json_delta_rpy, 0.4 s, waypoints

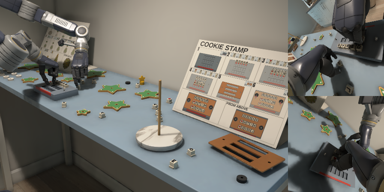R 394 97 45, 2 -1 -100, 90 44 1, 4, tips 16 33 124, 17 58 125, 7 45 63, -10 43 56, -22 42 51. L 517 88 37, 0 0 -100, 29 96 0, 21, tips 15 -22 124, 15 -72 125, 6 -43 74, -9 -40 66, -21 -39 60. Base. Camera 418 -1335 473, 27 90 -34, 96 -29 0

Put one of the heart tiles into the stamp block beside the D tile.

{"right": {"position": {"x": -2.1, "y": -0.6, "z": 1.4}, "rotation": {"roll": 0.0, "pitch": 0.1, "yaw": 0.0}, "grip": 0.05, "thumb": {"thumb_x": 0.0, "thumb_y": -1.9, "thumb_z": 0.1}, "index": {"index_x": -0.1, "index_y": 1.7, "index_z": 0.3}, "middle": {"middle_x": 0.0, "middle_y": 0.0, "middle_z": -0.1}, "ring": {"ring_x": -0.1, "ring_y": 0.3, "ring_z": -0.3}, "little": {"little_x": 0.6, "little_y": -0.7, "little_z": 0.3}}, "left": {"position": {"x": -0.1, "y": -2.1, "z": -15.5}, "rotation": {"roll": 0.1, "pitch": 0.0, "yaw": 0.0}, "grip": 0.14, "thumb": {"thumb_x": 0.1, "thumb_y": -5.4, "thumb_z": 0.0}, "index": {"index_x": 0.1, "index_y": 5.7, "index_z": 0.1}, "middle": {"middle_x": -0.1, "middle_y": -0.2, "middle_z": 0.3}, "little": {"little_x": 0.2, "little_y": 0.1, "little_z": 0.1}}, "base": {"forward": 0.1, "left": -0.1, "turn_left": 0.0}}
